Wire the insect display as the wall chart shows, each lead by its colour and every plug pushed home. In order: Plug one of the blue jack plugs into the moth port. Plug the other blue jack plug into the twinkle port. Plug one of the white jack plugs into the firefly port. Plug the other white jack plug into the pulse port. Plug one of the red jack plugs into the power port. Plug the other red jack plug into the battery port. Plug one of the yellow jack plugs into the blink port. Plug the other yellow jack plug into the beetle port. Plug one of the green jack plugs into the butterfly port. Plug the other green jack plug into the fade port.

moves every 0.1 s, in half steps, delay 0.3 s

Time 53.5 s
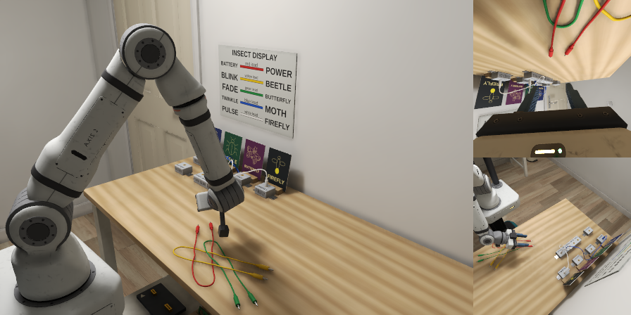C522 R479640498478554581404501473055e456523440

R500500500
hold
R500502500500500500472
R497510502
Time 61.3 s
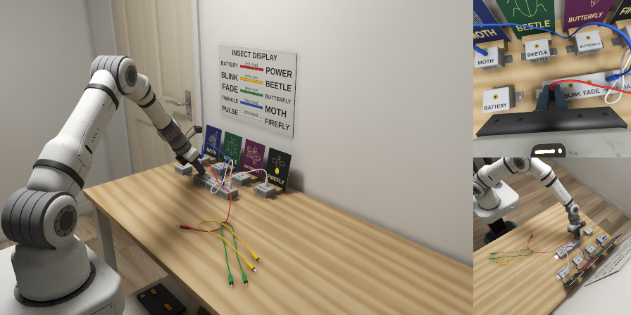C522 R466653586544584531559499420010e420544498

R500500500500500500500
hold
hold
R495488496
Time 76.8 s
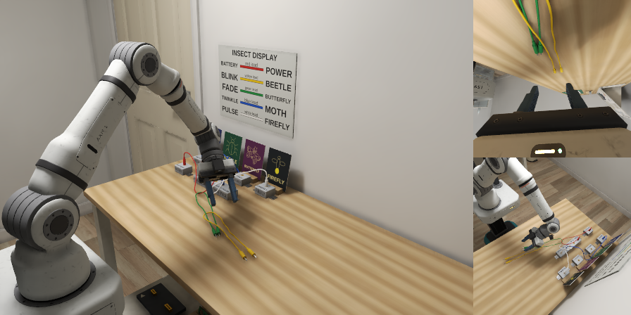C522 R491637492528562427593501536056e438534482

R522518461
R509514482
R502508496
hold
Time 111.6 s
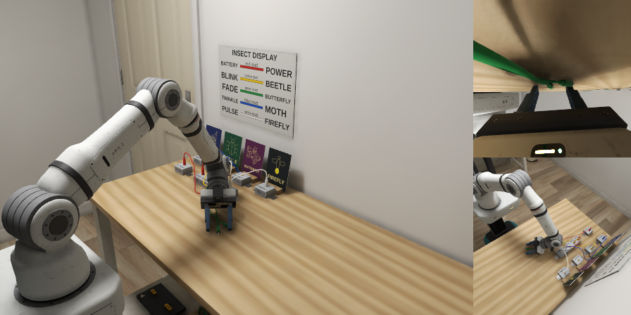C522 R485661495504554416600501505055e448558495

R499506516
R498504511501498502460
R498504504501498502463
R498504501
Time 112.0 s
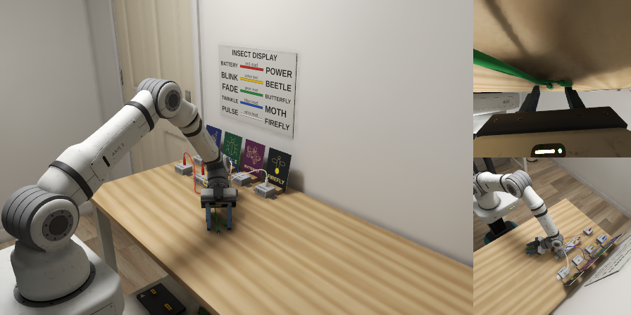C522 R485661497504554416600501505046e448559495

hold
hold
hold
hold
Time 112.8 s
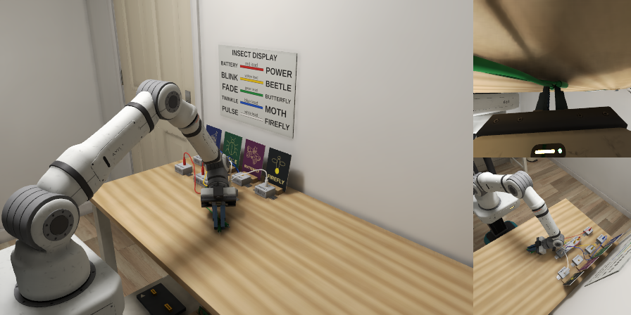C522 R485661498505554416600501506010e448560496

hold
R497490499
R498472501
R501438512504502499500
R505416528510506500500
R510412556524510500500
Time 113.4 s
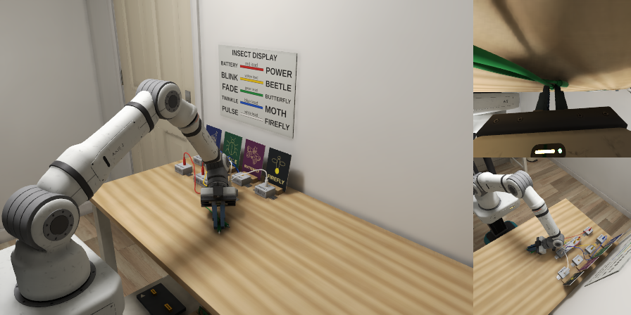C522 R485660498504554416600501506010e448559496

R514420583539516500500
R516434603552522498500
R518444614561524497500
R521452619566526493500
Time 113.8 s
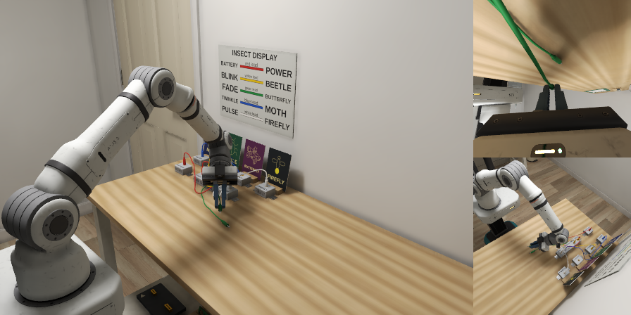C522 R486644506500564423600501501010e445550491

R523454625568526489500
R524454627566526486500
R526452628565526484500
R528452629564526480500
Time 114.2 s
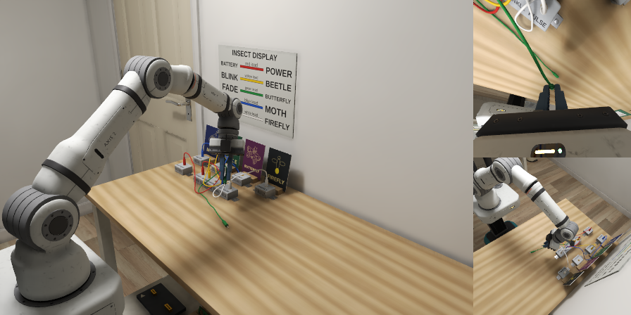C522 R490633530492590457599501484010e444543486

R530460628565528477500
R533484628562528474500
R534514623559526473500
R531554600552522474500
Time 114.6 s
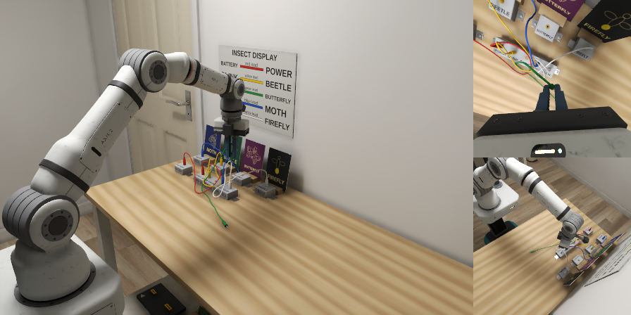C522 R495624556500600501594500467010e443539483

R525582571545518476500
R517592542532514483500
R510586522519508489500
R505570511508504494500
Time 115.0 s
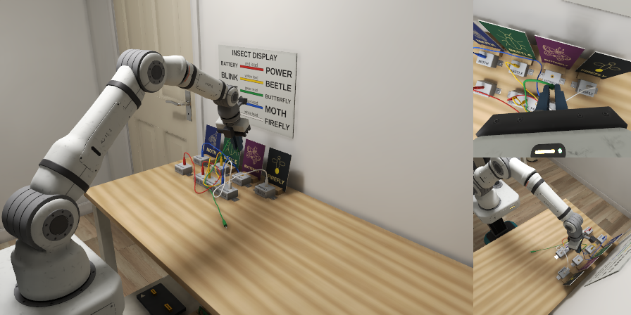C522 R501629578521591536587500451010e441539485

R503550505
R501528502
R501512502
R500506500
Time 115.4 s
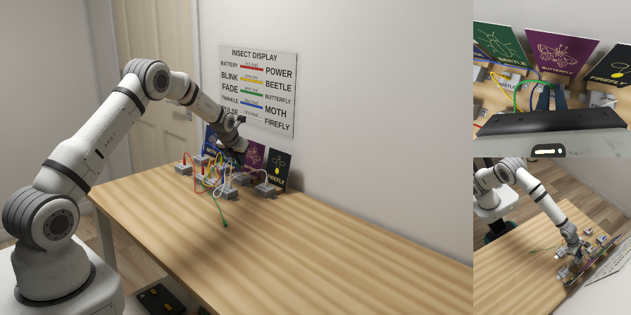C522 R504644583529584545585500447010e443545489

hold
hold
R499500498
hold
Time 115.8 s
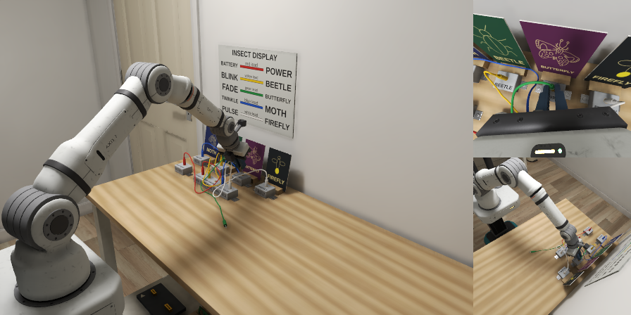C522 R504647583529584545585500447010e444548491

hold
hold
R499506498
R499514498
R500518500
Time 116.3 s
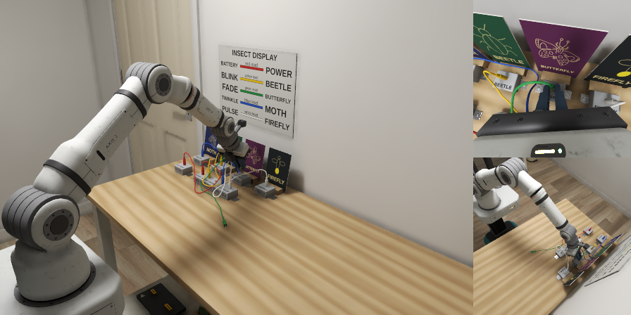C522 R504647583529584545585500447010e444548491

R500514500502500499500
R500510500
R499508498
R500508500
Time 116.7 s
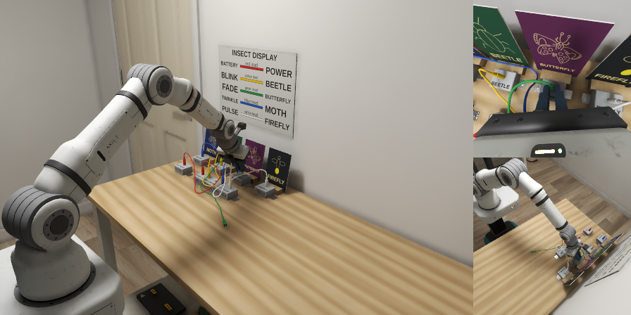C522 R504650583529584545585500447010e444549491

hold
hold
hold
R500512500
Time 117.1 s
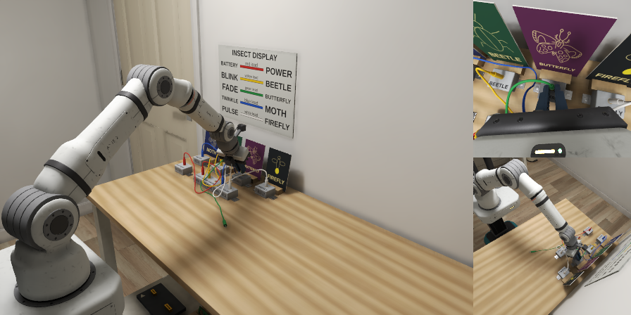C522 R504651583529584546585500447010e444549491

R500520500
R500534500
R500540500
R500540500
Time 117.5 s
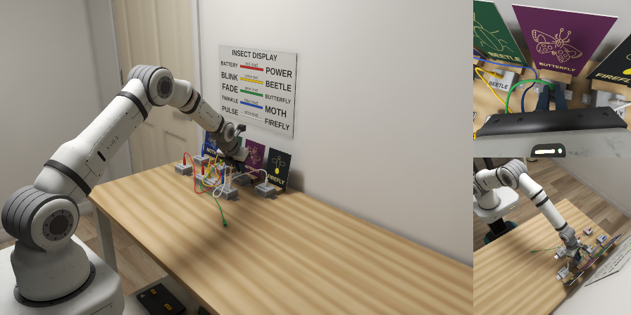C522 R504652583529584546585500447010e444550492

R499528498
R499514498
R499502498
R499498498
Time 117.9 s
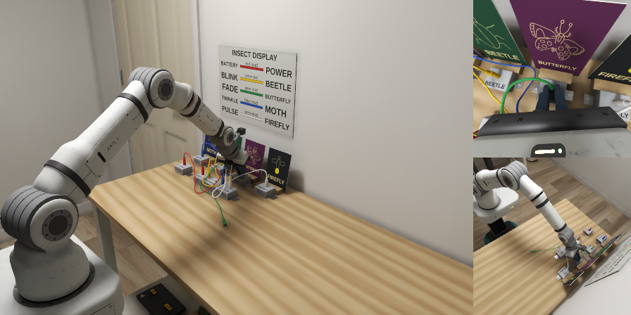C522 R504654583530583548585500447010e445551492

hold
hold
hold
R499500498498500501513
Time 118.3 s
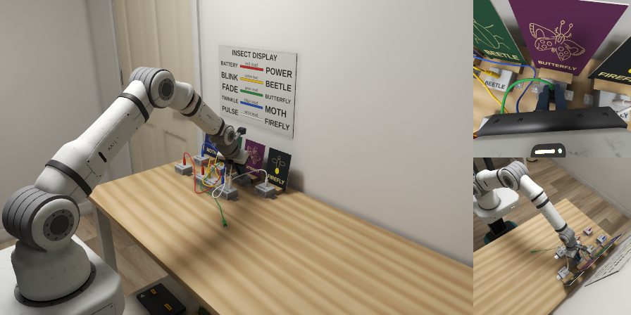C522 R504654583529584546585500447010e445551492

hold
hold
hold
hold
hold
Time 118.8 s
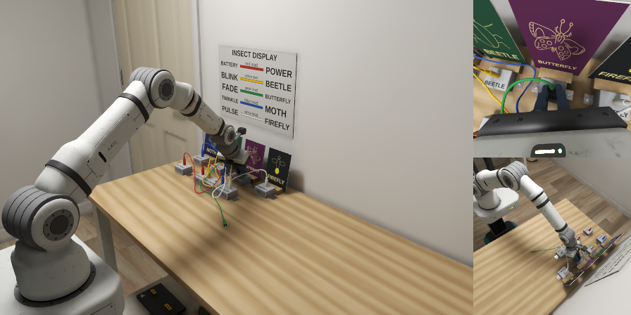C522 R504654583529584546585500447019e445551492

R497488495
R492474488
R486448476498500501500
R478432462492498506540
R474424445477494513540
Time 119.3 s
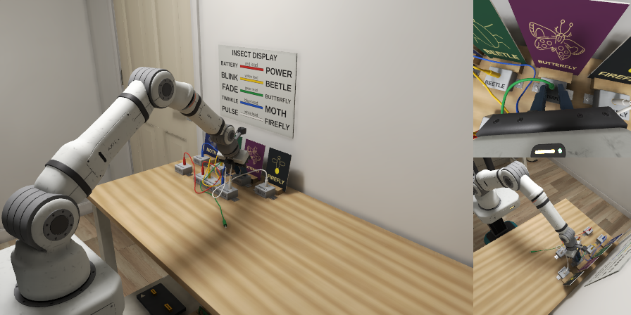C522 R504654583529584546585500447023e445550492

R469430431463490521540
R470440421453488527540
R470446411447486529540
R472454403444486529540
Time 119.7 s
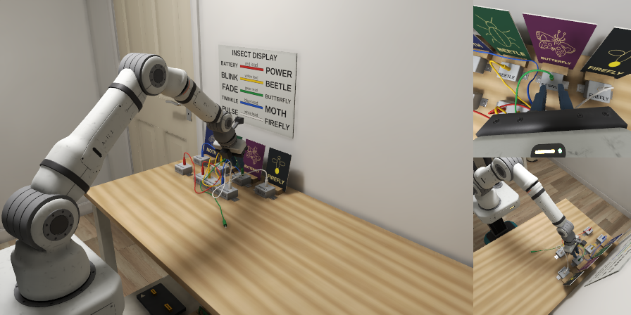C522 R500641575525588541585500448024e441540486

R471458398442486528540
R472462396441486527535
R474466392441486527500
R474466389443488523500
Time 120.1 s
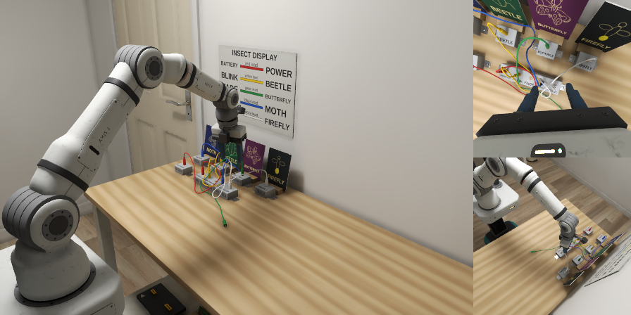C522 R494630558505599509590500456060e441536482

R475466391448488519500
R477468399461492515500
R481474413477494509500
R488482440
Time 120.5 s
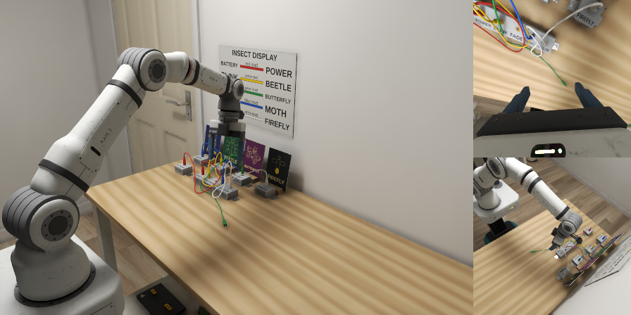C522 R489623539490596474593500464092e443538482

R494490467
hold
R501500497
hold
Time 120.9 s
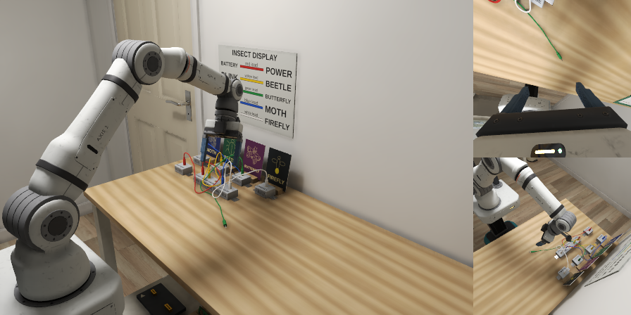C522 R484617519485587453595500469095e441532478

hold
R499512498498500501460
R501524497494496502500
R504538495483484504500
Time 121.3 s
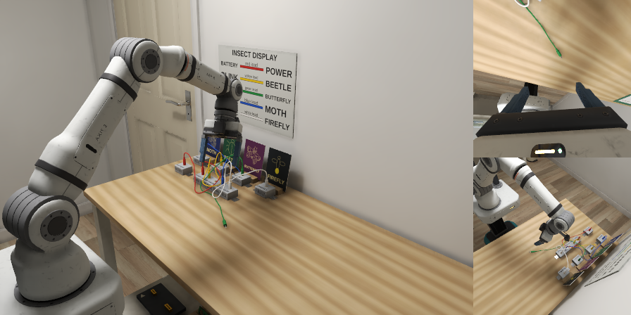C522 R484616518485587452595500469095e441532477

R507544493473470507500
R508550490464462508500
R509550489457458505500
R509550489456458504500
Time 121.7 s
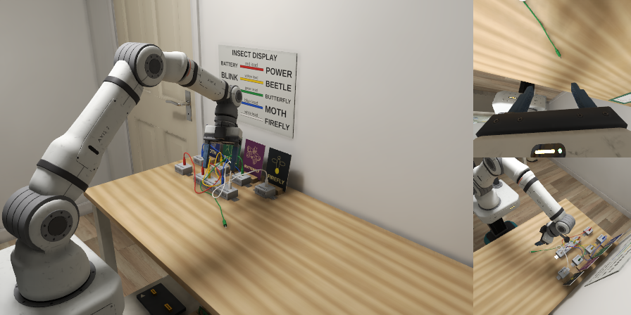C522 R485622517486582445597500476072e442535480

R509548489458460500500
R508550487472470498500
R505550489484482499500
R503536491
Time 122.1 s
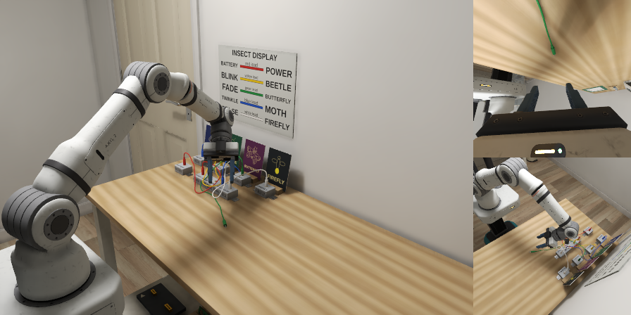C522 R487632515503562422600501505055e442547491

R503520493
R501506497
hold
R500500500
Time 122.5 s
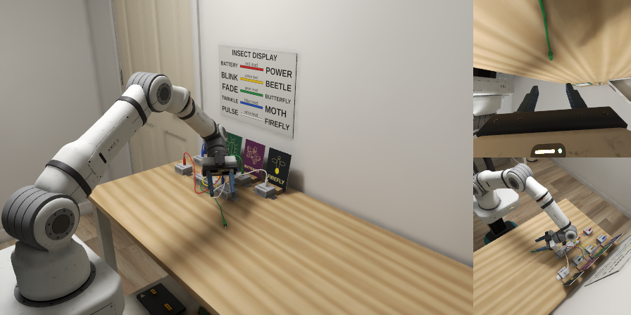C522 R488640513513554417599502516055e442555497

hold
hold
hold
R501510494500500500472
R502524489
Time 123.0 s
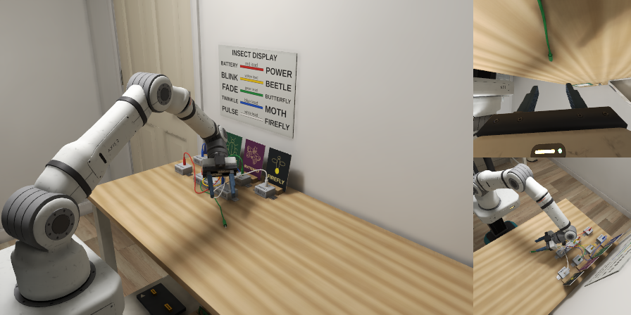C522 R488641513512554417599501516055e442555497

R504542481
R504556478499498498500
R504564478
R502562482
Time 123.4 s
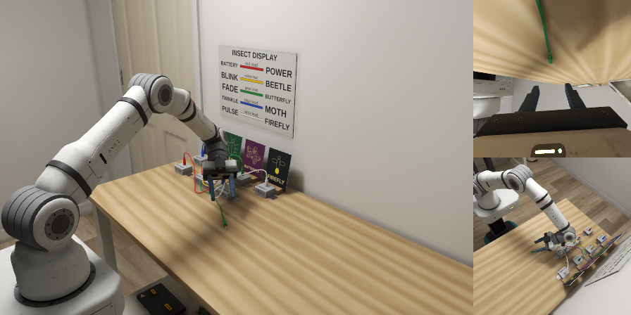C522 R488644512513554417599501516048e443556497

R503552486
R500540490502500499473
R501524494
R501510497
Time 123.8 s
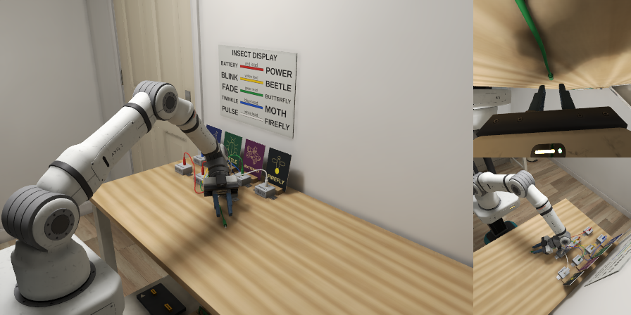C522 R489657507514553417599501517027e445561498

R500502500
hold
R500502500
hold
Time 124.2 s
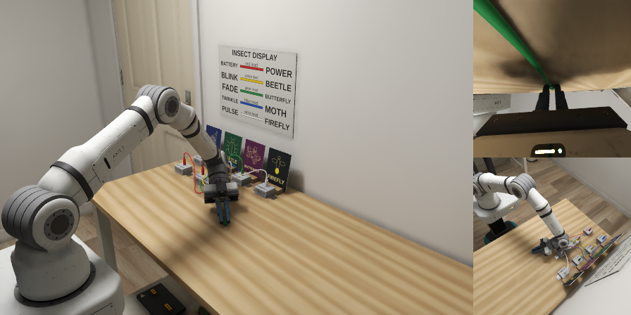C522 R489661506514554417599500516010e446564499

hold
R500488500
R499470503501500502500
R496442515509504503500
R492426530521508502500
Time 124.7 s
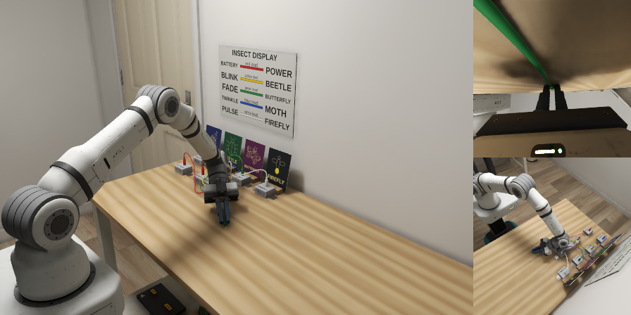C522 R489661506514554417599500517010e446564499

R485434549539516504500
R481452564554524504500
R482468576564528502500
R481476581568528499500
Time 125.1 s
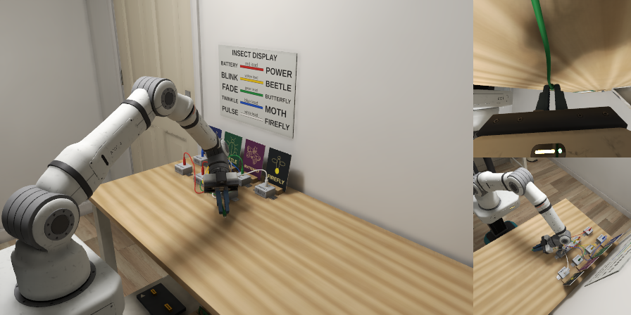C522 R488651509511560421599500514010e444556496

R480480584567526498500
R483484587567526495500
R485486588566528491500
R487486587566528486500
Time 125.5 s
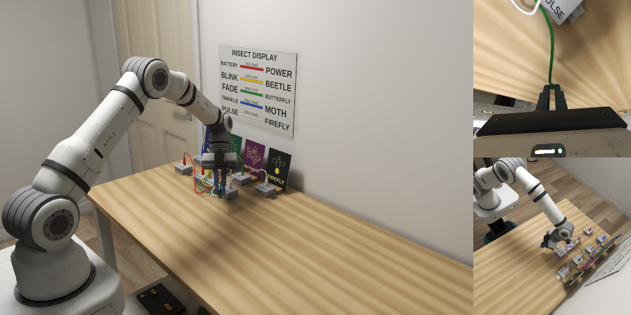C522 R485644524499587451600499497010e442542487

R488486588565528484500
R489486590565526482500
R491490589563526478500
R492496586557526477500
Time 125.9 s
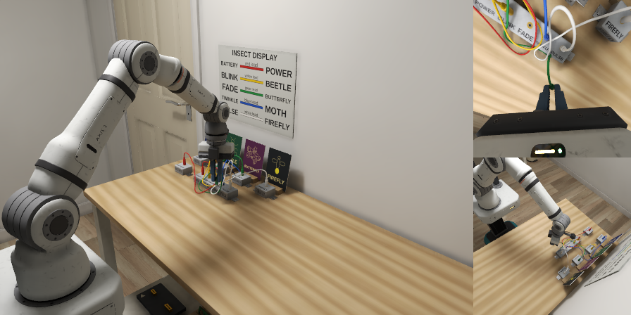C522 R481641542500600494597499478010e438532480

R491512579547520480500
R495526569533514484500
R497536546518508490500
R499538523
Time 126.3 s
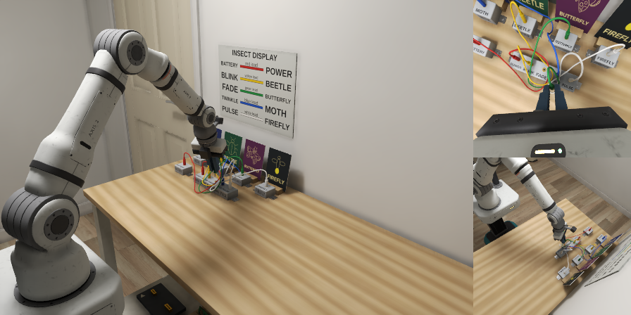C522 R479639560516592535591499460010e432527477

R500526507
R501514502
hold
R499502498
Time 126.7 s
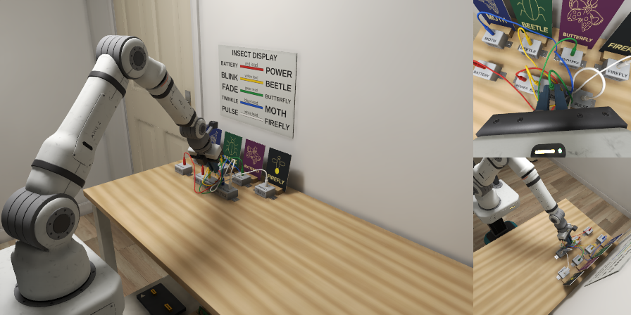C522 R479645570526584547588499453010e431531482

hold
hold
R500500500
hold
hold
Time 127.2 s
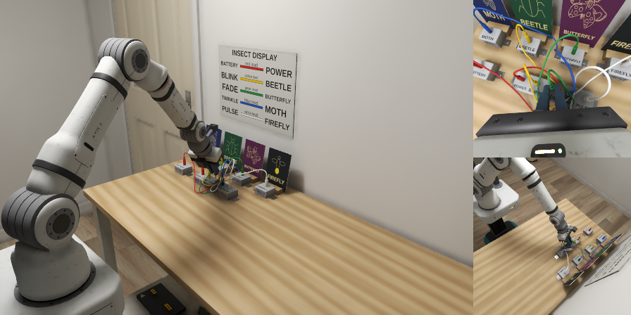C522 R479647570525584547589499454010e432532483

R500508500
R500514500
R500518500
R500514500
R500512500
R500510500
hold
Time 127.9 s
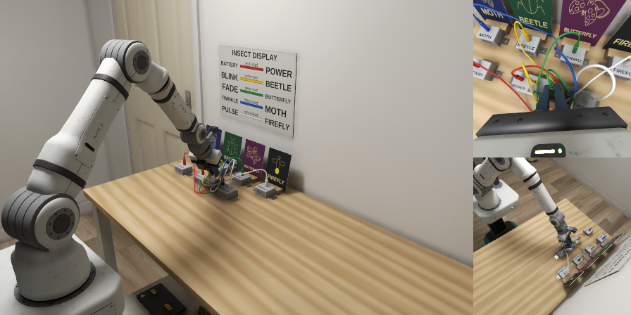C522 R479649570525584547589499454010e432534484

hold
R500504500500500500500
hold
hold
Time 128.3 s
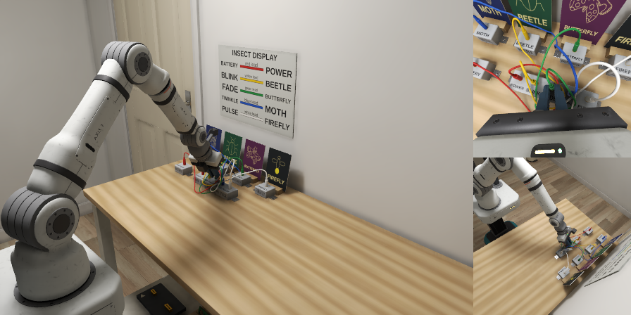C522 R479651570526584547589499454010e433534485

R500512500
R500520500
R500530500
R500536500
R499536498
R499530498
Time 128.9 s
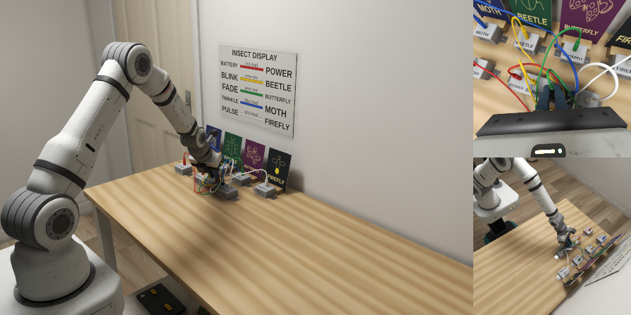C522 R479652570526584548589499454010e433535486

R499508498
R499498498
R499496498
hold
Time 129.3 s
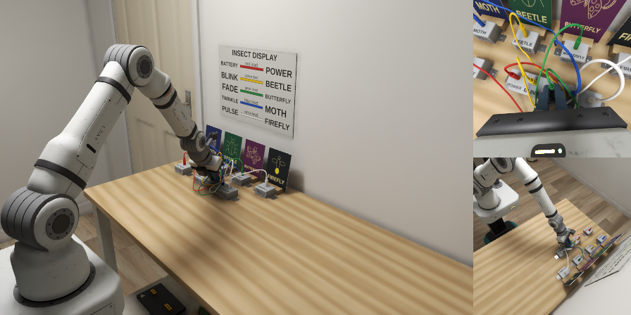C522 R479654570527583549589499454010e434536487

hold
R499498498500500500500
hold
hold
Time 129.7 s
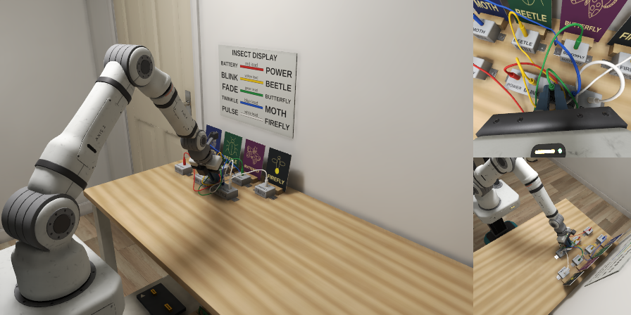C522 R479654570526584547589499454010e433536486

hold
hold
hold
hold
hold
R500498500500500500514
R499498498
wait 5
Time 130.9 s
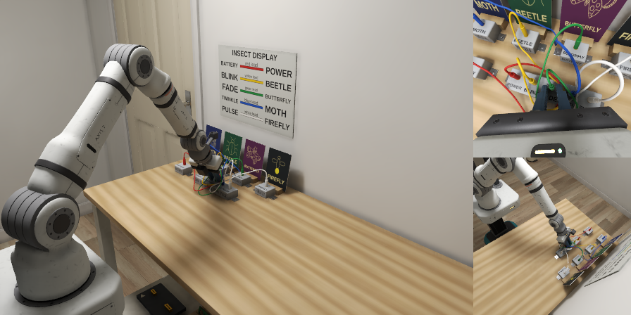C522 R479654570526584548589499454022e433536486

hold
R497488495
R491472487498500501500
R476446475
R459430465497500502540
R436422457492500506540
